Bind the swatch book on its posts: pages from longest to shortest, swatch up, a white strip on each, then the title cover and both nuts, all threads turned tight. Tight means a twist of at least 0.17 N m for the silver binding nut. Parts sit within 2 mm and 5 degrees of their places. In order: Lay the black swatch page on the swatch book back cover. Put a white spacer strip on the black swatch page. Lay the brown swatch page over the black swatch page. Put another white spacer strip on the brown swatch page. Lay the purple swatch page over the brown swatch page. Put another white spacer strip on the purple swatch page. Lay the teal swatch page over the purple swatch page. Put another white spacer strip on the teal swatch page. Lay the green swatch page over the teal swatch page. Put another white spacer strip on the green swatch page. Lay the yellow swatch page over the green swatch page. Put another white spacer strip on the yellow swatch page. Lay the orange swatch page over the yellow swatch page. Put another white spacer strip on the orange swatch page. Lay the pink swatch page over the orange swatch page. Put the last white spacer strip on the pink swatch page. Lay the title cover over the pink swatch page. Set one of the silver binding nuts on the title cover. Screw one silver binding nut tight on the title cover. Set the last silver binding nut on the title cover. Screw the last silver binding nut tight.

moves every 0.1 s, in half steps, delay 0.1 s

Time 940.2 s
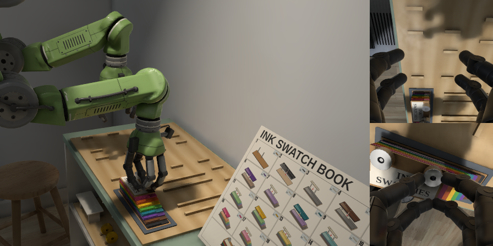C522 R480637482495600494576500435017t519486646i518519647m482507643r482495642e416573449 L455616545500600500588500548069t518542647i518458647m482458647r482542647e381575538

R494500506500556498500
R492500512500586498500
R493500516500608500500
R495500518500618500500
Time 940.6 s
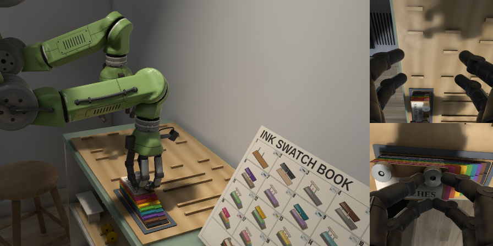C522 R479638484493600497540500408017t519486646i518519647m482507643r482495642e416576449 L454616545500600500588500548069t518542647i518458647m482458647r482542647e381575538

R499500518500620500500
R503500516502620500500
R505500514502620500500t500513494i500481493m500490495r500507497
R510500512500618500500
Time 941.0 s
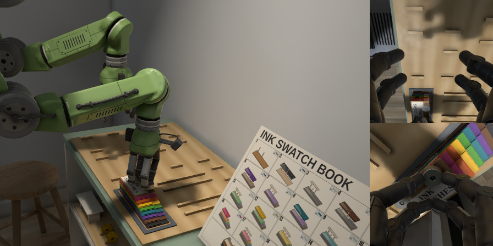C522 R480638488493600504456500410017t519485646i518519647m482507643r482495642e416580450 L455616545500600500588500548069t518542647i518458647m482458647r482542647e381575538

R512500510500618500500
R514500507500620500500
R514500503502620500500
R516500501502620500500t500514494i500481493m500489495r500508496
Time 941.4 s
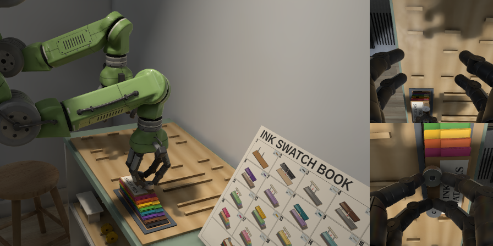C522 R483638490498600507404500474017t518485646i518519647m482507643r482495642e416584450 L455616545500600500588500548069t518542647i518458647m482458647r482542647e381575538

R514500497500620500500
R514500493500620500500
R512500488500620500500
R509500486500620500500
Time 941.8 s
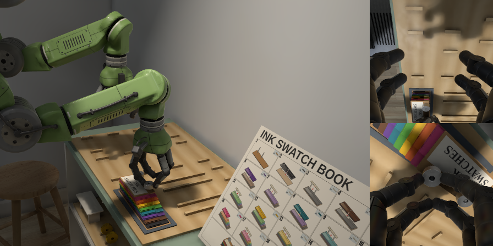C522 R487638489505600507417500555017t518485646i518518647m482506643r482495642e417587450 L455616545500600500588500548069t518542647i518458647m482458647r482542647e381575538

R507500484500620500500
R503500482500620500500
R499500482500620500500
R495500482500620500500
